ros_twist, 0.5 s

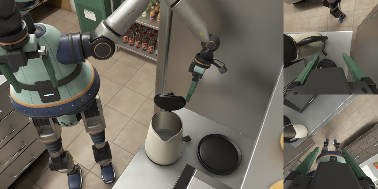R 345 45 1383, 0 0 -100, 0 -100 0, 80. L 227 558 1080, 23 -29 -93, -74 57 -36, 80. Camera 816 215 1829, -64 15 -75, 23 97 0

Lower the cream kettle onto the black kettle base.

right_twist: {linear: {x: 0.000, y: 0.000, z: 0.000}, angular: {x: 0.00, y: 0.00, z: 0.00}}
right_gripper: {position: 0.080}
left_twist: {linear: {x: -0.027, y: -0.103, z: -0.103}, angular: {x: -0.70, y: 0.19, z: 1.94}}
left_gripper: {position: 0.080}
